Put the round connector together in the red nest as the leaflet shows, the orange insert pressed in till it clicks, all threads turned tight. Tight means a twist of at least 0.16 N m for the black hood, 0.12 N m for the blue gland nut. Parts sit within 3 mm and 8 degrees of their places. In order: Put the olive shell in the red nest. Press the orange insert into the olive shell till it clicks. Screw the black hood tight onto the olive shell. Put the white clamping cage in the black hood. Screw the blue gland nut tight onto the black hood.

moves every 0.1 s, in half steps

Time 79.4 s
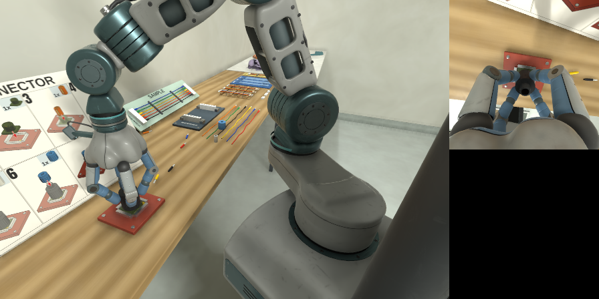C531 R449588354500600500585500552033t500475657i527500658m500527658r475500657e511487368

R499502502i483502493m501483493r515502493
Ri483502493m501483493r516502493
Rt500506497i487502495m501487495r512502495
Rt500502499i496501498m500496498r504501498
R498500504500494500500t500499500i501500500m500501500r499500500
R498500504500468500500t500497500i503500500m500503500r497500500
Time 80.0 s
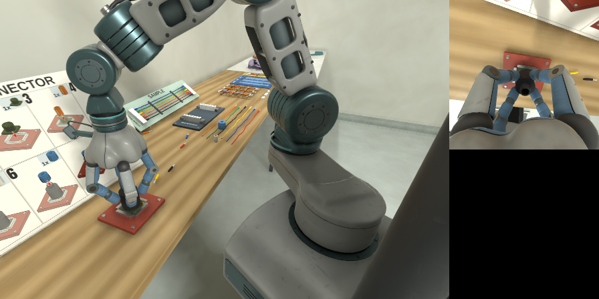C531 R449588354500600500585500553035t500474657i528500658m500529658r474500657e511487368

R499500502500436500500t500495500i505500500m500505500r495500500e505504503
R500500500500410500500t500493500i506500500m500506500r493500500
R502498501500396500500i503500500m500504500r493500500
R500498500500390500500m500501500r497500500
R502498501500388500500
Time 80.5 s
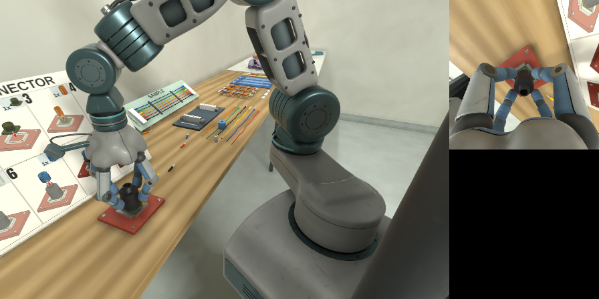C531 R449588355500600500511500599048t500467657i533500658m500534658r466500658e511488368

R502500501500388500500
R500500500500388500500
R500500500500388500500
R500500500500390500500
R502500501500390500500
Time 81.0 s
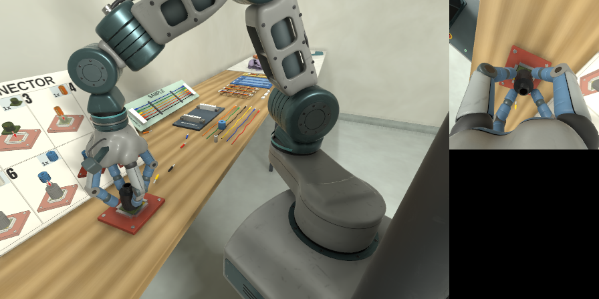C531 R450588355500600500428500569048t500467657i533500658m500534658r467500658e512487368

R501500503500388500500e501506503
R499500502500388500500
R500500500500388500500
R498500499500388500500
R500500500501390498500
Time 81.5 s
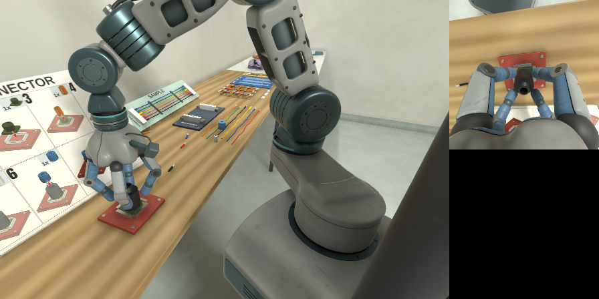C531 R449588355500600499407500464048t500467657i533500658m500534658r467500658e512488368

R500500500500390500500
R500500500500388500500
R499500502502388501500
R499500502502388501500
R498500499500388500500
